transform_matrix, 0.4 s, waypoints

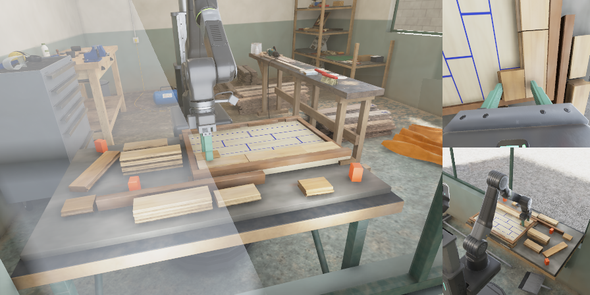R 569 -53 858, 13 0 -99, 99 -1 13, 61. Base. Camera 1297 -158 1226, -88 18 -43, 22 97 -5
matrix: 0.005 0.991 0.133 0.569 1.000 -0.006 0.002 -0.053 0.002 0.133 -0.991 0.858; gripper: 0.061
base: 0.000 0.000 0.000

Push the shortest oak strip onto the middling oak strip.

matrix: 0.005 0.990 0.140 0.562 1.000 -0.005 0.002 -0.059 0.002 0.140 -0.990 0.887; gripper: 0.060
